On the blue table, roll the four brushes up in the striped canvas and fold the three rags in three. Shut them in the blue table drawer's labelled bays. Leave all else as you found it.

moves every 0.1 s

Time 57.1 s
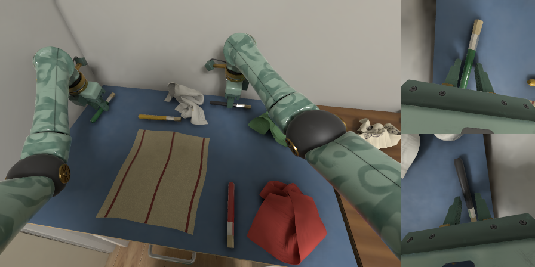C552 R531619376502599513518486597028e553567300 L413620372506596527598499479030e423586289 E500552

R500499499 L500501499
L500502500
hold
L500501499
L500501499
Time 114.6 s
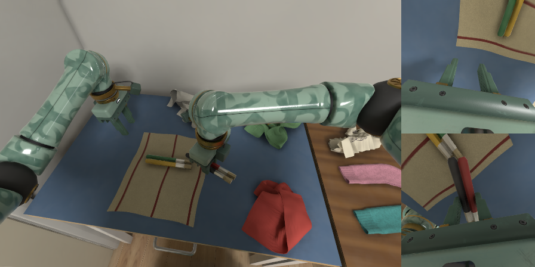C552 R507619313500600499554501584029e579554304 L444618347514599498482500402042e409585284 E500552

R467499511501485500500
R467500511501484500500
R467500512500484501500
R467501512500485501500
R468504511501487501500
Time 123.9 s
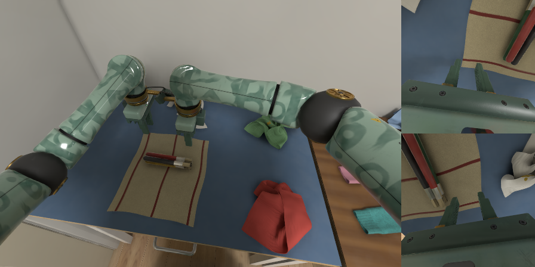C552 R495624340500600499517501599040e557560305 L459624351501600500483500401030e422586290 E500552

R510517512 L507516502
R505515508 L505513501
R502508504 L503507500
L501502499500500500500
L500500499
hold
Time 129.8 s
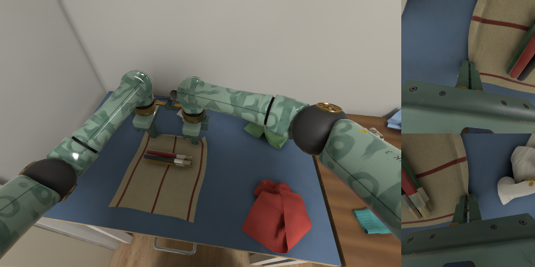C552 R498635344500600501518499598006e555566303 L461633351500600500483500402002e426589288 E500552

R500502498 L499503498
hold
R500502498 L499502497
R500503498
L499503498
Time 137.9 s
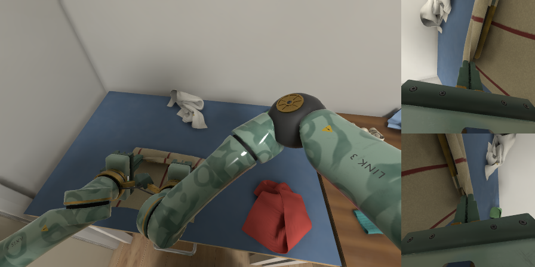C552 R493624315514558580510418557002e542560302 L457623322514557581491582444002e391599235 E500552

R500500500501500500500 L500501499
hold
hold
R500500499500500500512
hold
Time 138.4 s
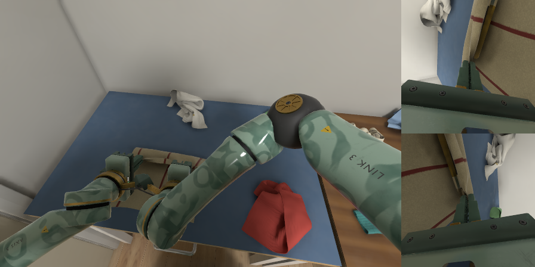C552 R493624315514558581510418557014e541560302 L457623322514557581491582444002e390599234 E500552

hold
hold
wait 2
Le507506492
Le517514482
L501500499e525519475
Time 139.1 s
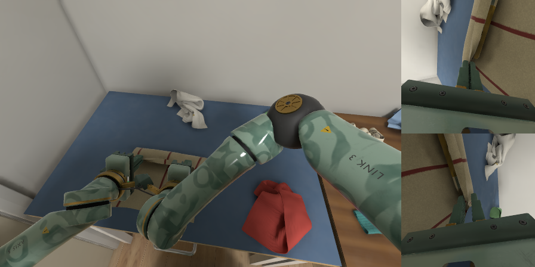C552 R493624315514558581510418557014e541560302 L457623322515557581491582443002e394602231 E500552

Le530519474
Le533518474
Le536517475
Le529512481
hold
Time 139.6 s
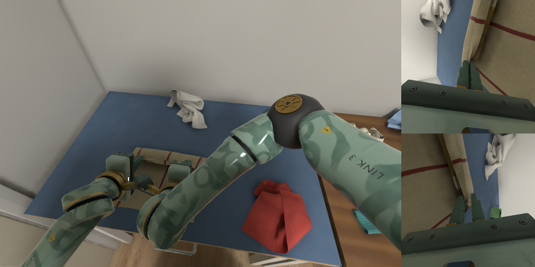C552 R493624315514558581510418557014e541560302 L457623322514557581491582444002e410610219 E500552

Le504501497
L500500500500501500500
hold
Re503505500
Re511519497 L500500499
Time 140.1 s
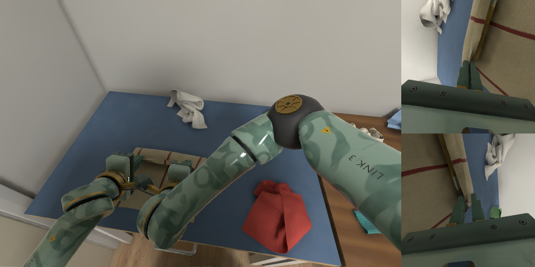C552 R493624315514557581510418557014e542561302 L457624322515557581490582444002e411610219 E500552

R499500499e520536492
Re523545486
R500500500500499500500e522546482
R499499500e518543479 L500499500
Re513539476
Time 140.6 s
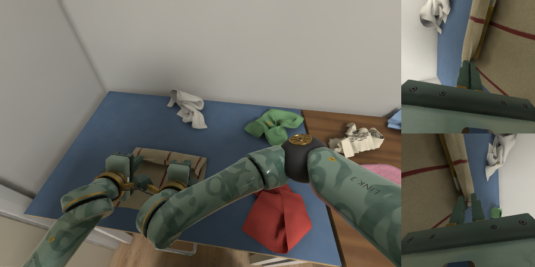C552 R492624315514558580510419557014e552582294 L457623322515557581490582444002e410610218 E500552

R500499500501500501500e510535475
Re507530475
Re504524478
hold
hold
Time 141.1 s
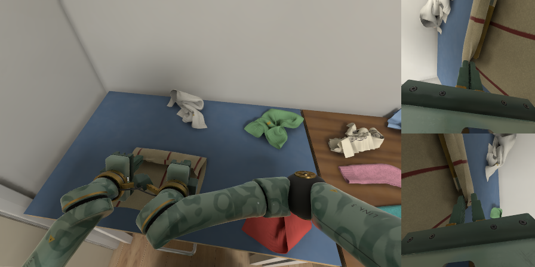C552 R493624316514558580510418557014e556596284 L457623322515557581490582444002e410610218 E500552

hold
R500500499
R500501499 L500501500
Re500492499 Le502495497
Re500484500 Le502489495
Re499478501 Le501485495
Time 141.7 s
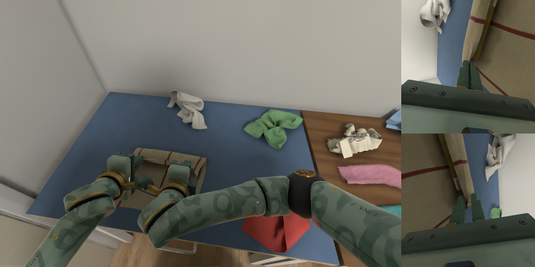C552 R493626316514557581510418556014e556594284 L457625322515557581491582444002e411610218 E500552

Re499477501 Le500483496
Re498475500 Le500482496
Re497474499 Le501481496
R500500500e496475498 L500500499e501481496
Re496477497 Le501482497
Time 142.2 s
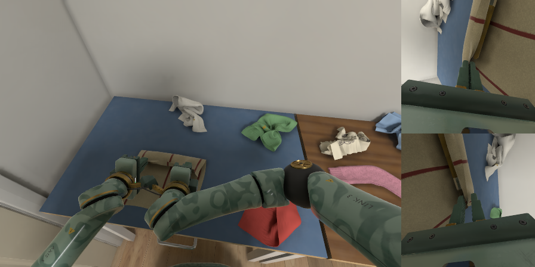C552 R493636320514557581510418556014e555591288 L457635327515557581490582444002e411610220 E500552

Re496480497 L499499499e502484498
R501499500e497484497 Le502487498
Re498489498
L500499500
hold
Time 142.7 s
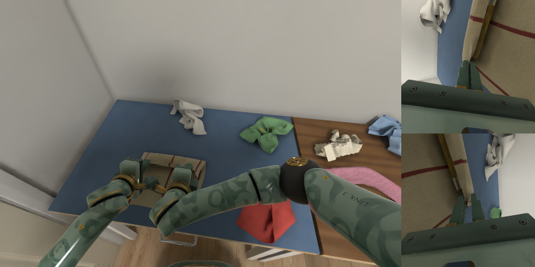C552 R493643323514557581510418556014e553591290 L457642329515557581490582444002e412611222 E500552

hold
hold
hold
R500497497500501500508
R499495495
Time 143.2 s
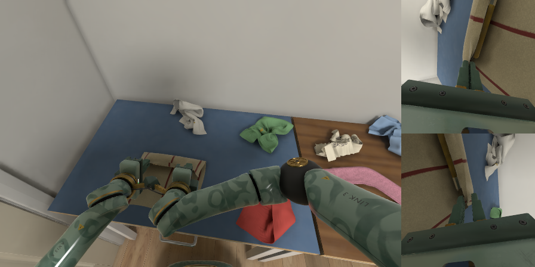C552 R493642322514557581510418557022e554591289 L457642329515557581490582444002e412611222 E500552

R498493492
R498492491
R499491490
R499491490e500502496
R499493492
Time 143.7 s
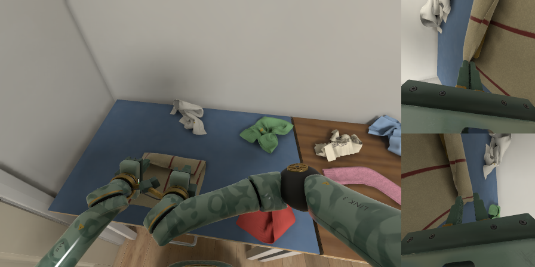C552 R492638318514557581510418557022e554594287 L457642329515557581490582444002e412612222 E500552

R498495494
R499497497
hold
hold
L500500500500499500512
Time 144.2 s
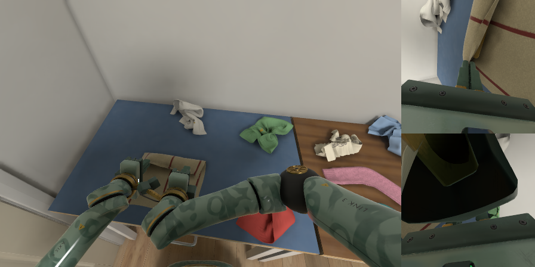C552 R492638317514557581510418557022e553594286 L457643329515557581490582444003e412611222 E500552

hold
hold
hold
hold
hold
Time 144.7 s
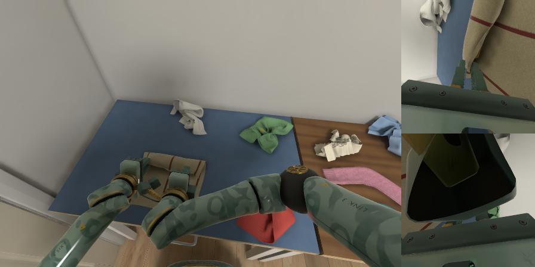C552 R492638317514557581510418557022e553594286 L457643329514557581491582444014e413612222 E500552

L500497497500500500508
L500495495
L499494493
L499492491
L498492490
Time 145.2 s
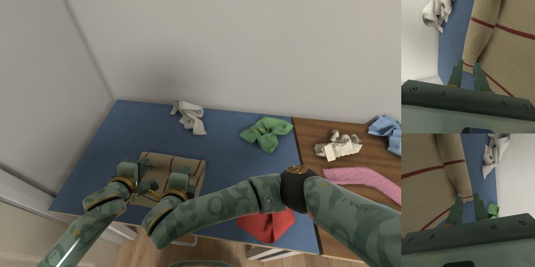C552 R492638317514557581510418557022e553594286 L456640326514557581491582444022e412611219 E500552

L498492490
L499493492
L500495494
L500497497
hold
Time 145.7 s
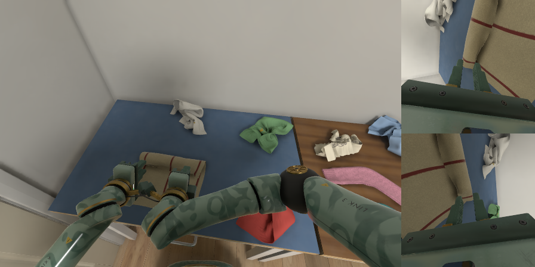C552 R492638317514557581510418556022e553594286 L456637323514557581491582444022e410610216 E500552

hold
R499501501497498501540 L502500501497502500540
R499502503494497503540 L504501503493503499540
R498503506491495506538 L506502505489505497540
R496504507488494508500 L507503505486506497511
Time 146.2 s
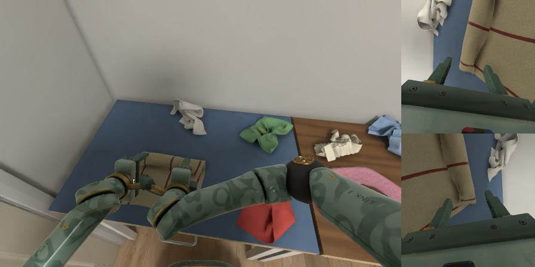C552 R491639318506566575512425565068e556591290 L458638324520566573489575435069e408610222 E500552

R496504507486494508500 L508502505485506497500
R496504507486494508500 L508502505484506496500
R497503507486494508500e516481514 L507502505484506497500
R497503507485495507500e515482512 L506502506484505498500
R499503507484497505500e512486509 L505502506484503500500
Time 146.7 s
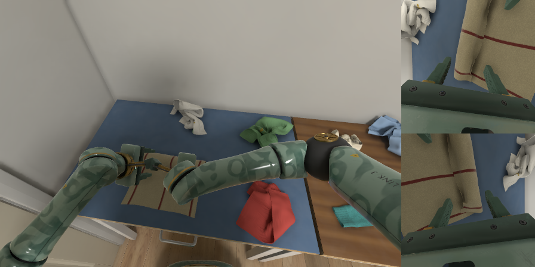C552 R489641322489583555514446583068e564581297 L461640327529583548485554417069e406609239 E500552

R500503507484499504500e509489506 L504502506483501501500
R500502507484500503500 L503502507483500502500
R501502507483500503500 L502502508483500503500
R501502507483500503500 L502502507483500503500
R501502508483500503500 L501502507483500503500
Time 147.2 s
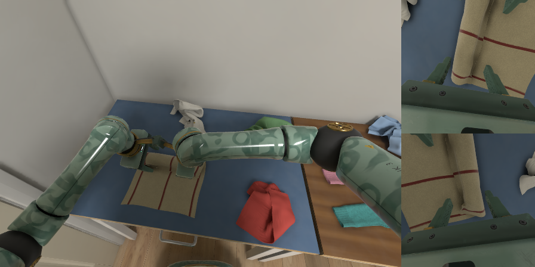C552 R489642327484595527516475596068e567576300 L463641331525595520483525405069e411606258 E500552

R501502507483500503500 L502502507484500503500
R500503507484500503500 L502503507484500503500
R499506506487500502500 L503506506487500502500e515493523
R498510504490500501500 L503509503491500502500
R498512501 L503512500495500501500
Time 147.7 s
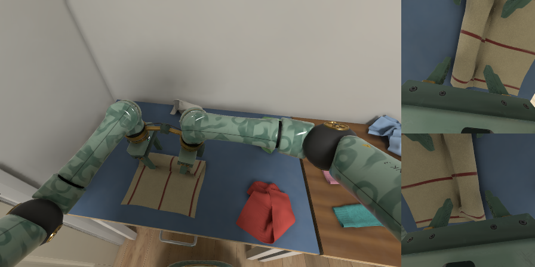C552 R489646330480598504516499599068e564576300 L464644334521598498482502402069e418602272 E500552

R497512500 L502512500
R499507500 L501508499
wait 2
R500500499
hold
R499501500 L501501500
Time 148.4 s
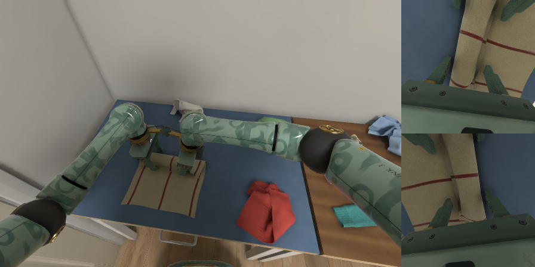C552 R488649330480598504516500599068e563578299 L464648334520598497482500402069e419603272 E500552

R499503500500501501500 L501503500500499500500
R499505500 L502505500
R499506501 L502506500
R498505501 L502505500
R498504500 L501504500
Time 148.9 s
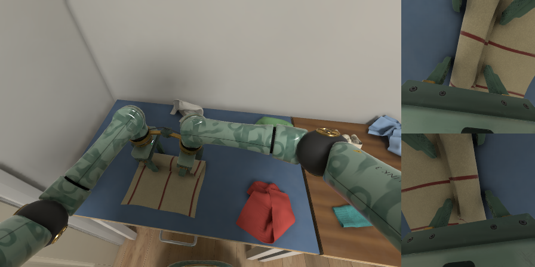C552 R488652330479598504517500599068e562579299 L465650334520598497483500402069e420603272 E500552

L501502500500499500500
hold
L500499499500500500500
hold
R500500500500500500497 L500500500500500500497
L500500500
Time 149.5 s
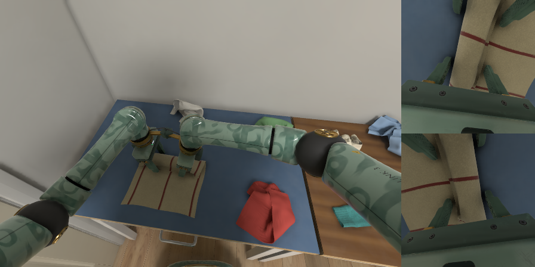C552 R487652330480598504517500599065e561579298 L465651334520598497483500401065e421603272 E500552

R500499500500500500497 L500499500500500500497
hold
R500499500500501500497 L500499499500500500497
hold
R500500499500500500497 L500500500500500500497
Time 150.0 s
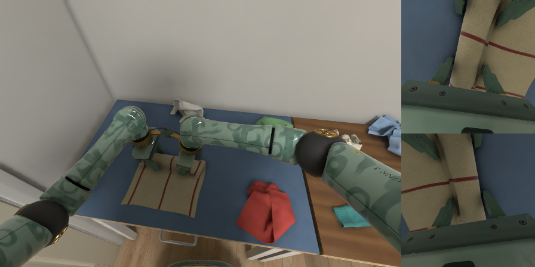C552 R487652330480598504518500598059e561579298 L465651334520598496483500401059e421603272 E500552

L500500500
R501500499500500500497 L500499500500500500497
hold
R500499500500500500497 L500500499500500500497
hold
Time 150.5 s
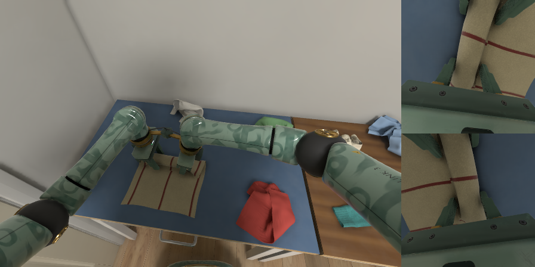C552 R487652330480598504518500598050e561579298 L465651334520598496483500401050e421603272 E500552

R500499500500500500497 L500500500500500500497
L500499500
R500500500500500500497 L501499500501500500497
hold
R500500499500500500497 L500500499500500500497
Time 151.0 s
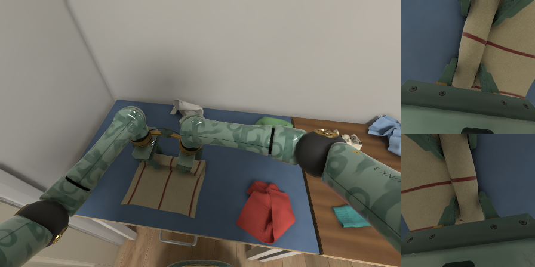C552 R487652330480598504518500598044e561579298 L465651334520598497483501401044e421603272 E500552

hold
R500500500500500500497 L500499500500500500497
R500499500 L500499500
R500499499500500500497 L500499500500500500497
L500500499
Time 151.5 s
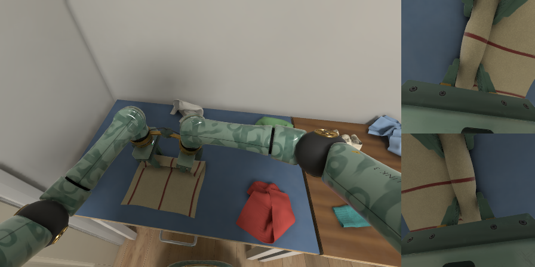C552 R487652330479598504518500598035e561579298 L465651334521598497483500401035e421603272 E500552

R500500500500500500497 L500500499500500500497
hold
R500500499500500500497 L500500500500500500497
hold
R500500500500500500497 L500500500500500500497
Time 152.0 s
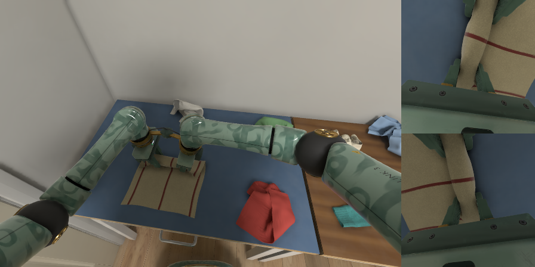C552 R487652330479598504518500598032e561579298 L465651334521598497483500401032e420603272 E500552

hold
hold
hold
hold
hold
L500500500500500500497
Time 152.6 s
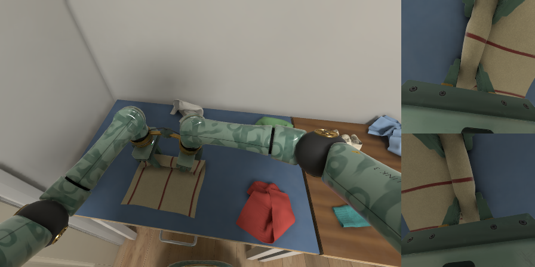C552 R487652330479598504518500598032e561579299 L465651334521598497483500401032e420603272 E500552

R501500499500500500497 L500500500
hold
hold
R500501500500500500494 L500500500500499500504
hold
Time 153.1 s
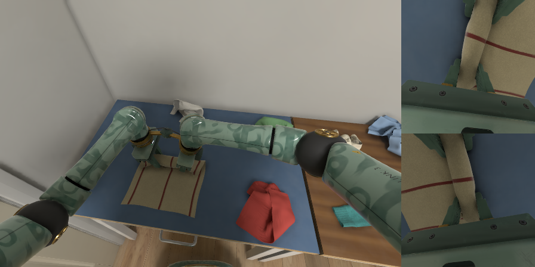C552 R487652330479598504518500598031e561579299 L465651334521598497483500401032e420603272 E500552

R501501500500500500494
R501501501500500500500
R501503503 L500502503501500500504
L500501501
R500502500500500499504
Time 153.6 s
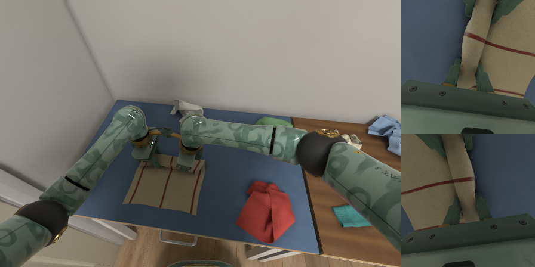C552 R487652330479598503518500598030e562579299 L465651334521598497483500401031e420603272 E500552

hold
hold
hold
R501501501503500499500 L500500500502500500500
R501499501505500499500 L500498501504500499500
R501498502508499498500 L500496501507500499500
